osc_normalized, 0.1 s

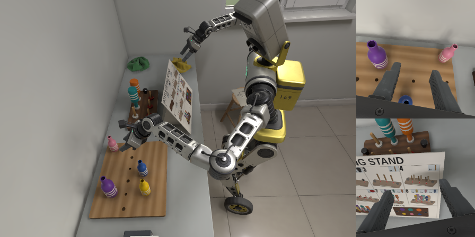R 480 -256 316, 60 25 -76, 39 -92 0, 72. L 578 418 274, 69 9 -72, 12 -99 -1, 46. Base. Camera 177 882 1003, 21 -66 -73, -97 -26 -5

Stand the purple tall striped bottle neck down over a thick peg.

[0.000, 0.000, 0.000, 0.000, 0.000, 0.000, -0.30, 0.074, 0.122, -0.033, 0.001, -0.020, 0.101, 0.16, 0.000, 0.000, 0.000]
